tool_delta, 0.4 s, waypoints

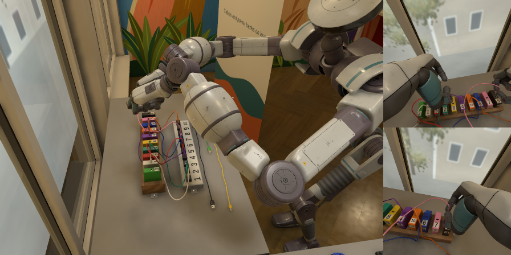R -197 730 1097, -6 93 -37, -100 -6 2, 0, tips 24 46 134, 28 66 136, 8 56 79. L -172 623 902, -14 93 35, 95 3 31, 7, tips 24 -39 133, 26 -78 135, 8 -54 93. Base. Camera 880, 0 61 79, 100 0 0

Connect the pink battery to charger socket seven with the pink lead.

R500500505500500499500t503525485i505476483m500500500 L489416467501500500501t500500500i500500500m500500500 B500500500
